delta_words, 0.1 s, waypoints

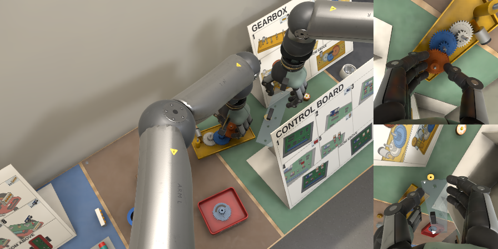R 246 824 519, 3 100 -2, 91 -4 -40, 42, tips 0 -31 145, 23 29 146, 0 29 146, -23 29 146. L 97 912 463, 0 100 0, -86 0 51, 28, tips 0 24 145, 23 -21 146, 0 -22 147, -23 -21 147. Base. Camera 961, -4 89 46, 100 5 0

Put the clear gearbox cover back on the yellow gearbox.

R right 0 tipaway 0 close 15t500521495i500489497m500487497r500488498 L up 25 near 1 tipaway 0 open 4t500502500i500497501m500498500r500496500 B500500500
